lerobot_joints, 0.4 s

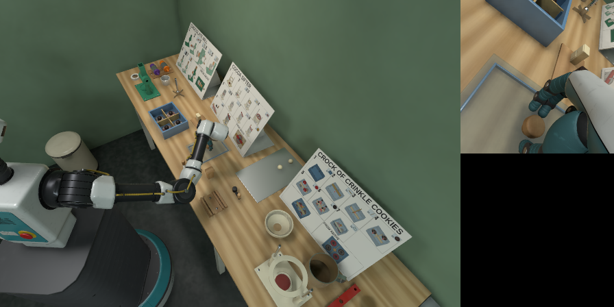R joints 26 51 77 74 -77 -44, 500 -504 32, 0 0 -100, 83 56 0, 37, tips 15 21 124, 23 73 126, 6 72 125, -10 40 66, -22 39 60. Torso joints 295. Base. Camera -330 -655 1072, 60 3 -80, 5 -100 0
{"j1.pos": 26.1, "j2.pos": 51.4, "j3.pos": 77.3, "j4.pos": 73.8, "j5.pos": -76.6, "j6.pos": -44.1, "grip.pos": 38, "thumb_x.pos": 15.2, "thumb_y.pos": 20.8, "thumb_z.pos": 124.3, "index_x.pos": 23.4, "index_y.pos": 72.7, "index_z.pos": 125.5, "middle_x.pos": 6.3, "middle_y.pos": 72.4, "middle_z.pos": 125.3, "ring_x.pos": -10.1, "ring_y.pos": 40.4, "ring_z.pos": 66.3, "little_x.pos": -21.6, "little_y.pos": 39.3, "little_z.pos": 59.5, "t1.pos": 295.4, "forward.pos": 0.0, "left.pos": 0.0, "turn_left.pos": 0.0}

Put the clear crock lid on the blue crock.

{"j1.pos": 26.1, "j2.pos": 51.4, "j3.pos": 77.3, "j4.pos": 73.8, "j5.pos": -76.7, "j6.pos": -44.2, "grip.pos": 26, "thumb_x.pos": 15.3, "thumb_y.pos": 26.9, "thumb_z.pos": 124.3, "index_x.pos": 23.4, "index_y.pos": 65.6, "index_z.pos": 125.6, "middle_x.pos": 6.3, "middle_y.pos": 66.4, "middle_z.pos": 125.3, "ring_x.pos": -10.2, "ring_y.pos": 40.4, "ring_z.pos": 66.4, "little_x.pos": -21.2, "little_y.pos": 39.3, "little_z.pos": 60.2, "t1.pos": 295.4, "forward.pos": 0.0, "left.pos": -0.2, "turn_left.pos": 0.0}
